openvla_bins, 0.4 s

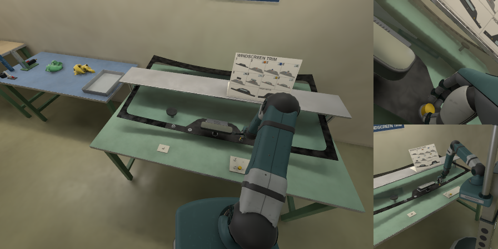R 381 92 1038, -2 63 77, 42 -70 58, 17, tips 15 30 124, 24 62 125, 6 62 125. Base. Camera 1749, 0 -64 -77

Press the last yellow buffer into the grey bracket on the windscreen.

119 154 90 128 131 129 87 128 123 128 128 134 128 128 134 128 128 128 128
